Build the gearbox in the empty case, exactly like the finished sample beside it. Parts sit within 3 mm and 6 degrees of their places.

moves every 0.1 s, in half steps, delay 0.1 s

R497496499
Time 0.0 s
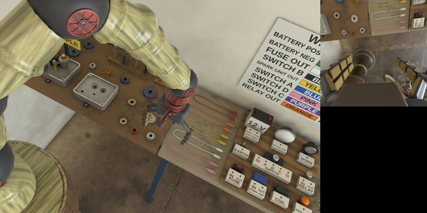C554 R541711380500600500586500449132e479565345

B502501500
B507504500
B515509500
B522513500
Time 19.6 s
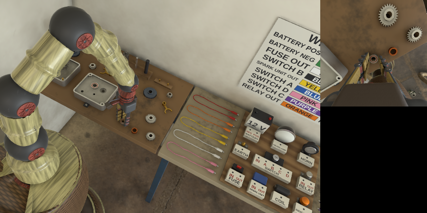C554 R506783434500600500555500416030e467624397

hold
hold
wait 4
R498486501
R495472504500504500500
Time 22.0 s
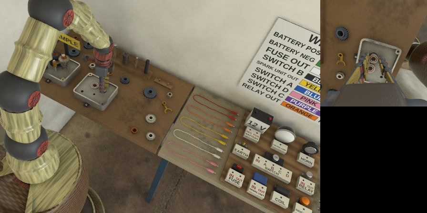C554 R478773472500600500486500401030e451624411

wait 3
R501496497
hold
R503496497
hold
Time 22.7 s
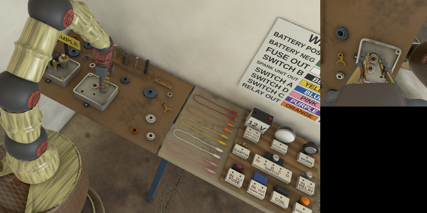C554 R478773473500600500486500401030e451624411

R501496497
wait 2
R501500497
R501504497
R501508497
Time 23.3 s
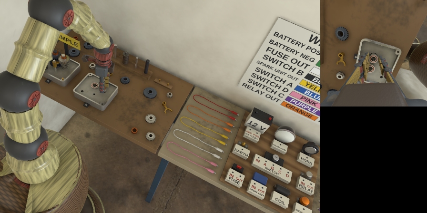C554 R478774473500600500486500401030e451624411

R499508498
R499506498
R501504497
R501504497
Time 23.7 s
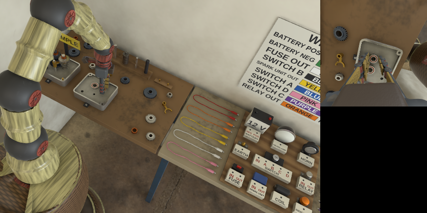C554 R478776473500600500486500401030e452625412

hold
hold
R499500498500500500510
R499500498500500500508
hold
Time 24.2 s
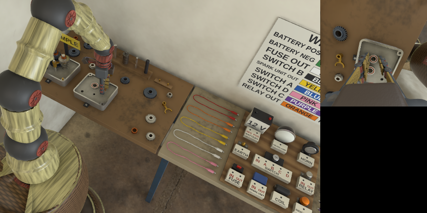C554 R478777473500600500486500401030e452625413

hold
R501498497
hold
R501494497
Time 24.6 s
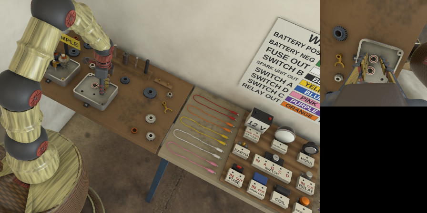C554 R478777473500600500486500401038e452625413

R501484497
R504468501
R518450511
R536438524500500500497
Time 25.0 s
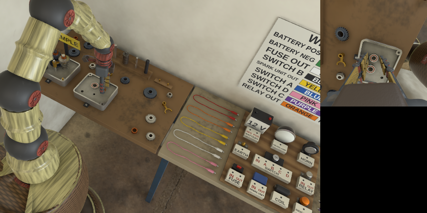C554 R479773473500600500486500401038e452624411

R556436540
R568440550
R574448555
R576454554
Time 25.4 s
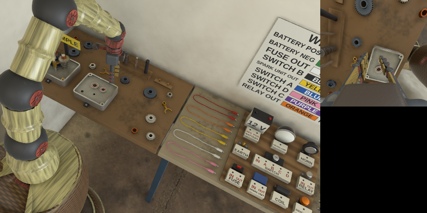C554 R492759483499600500486500401035e456623412

R578456555
R579458557501502497500
R579464557
R582468559
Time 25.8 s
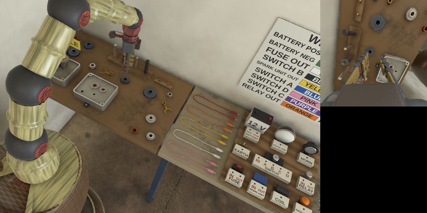C554 R509752496500600500485500401035e463628418

R582472559
R579480557
R573496551
R559510543
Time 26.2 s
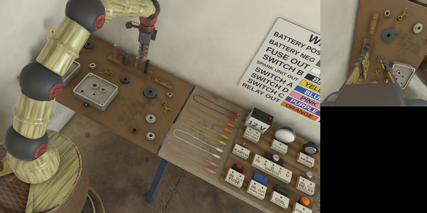C554 R523748506500600500485500401035e470634424

R536520524
R515518507
R502508499
hold
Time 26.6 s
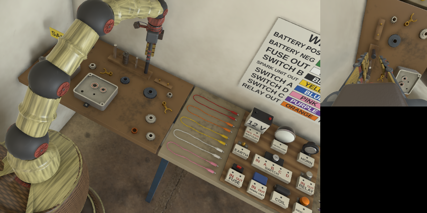C554 R530752511500600500485500401035e476641430

R499498498500500500500
hold
R499498498
hold
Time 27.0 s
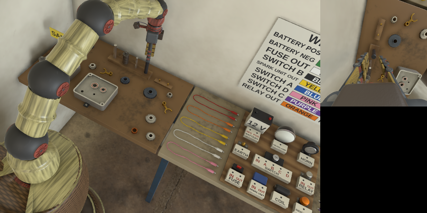C554 R530752511500600500485500401035e476642430

hold
R497496497
R497496497
hold
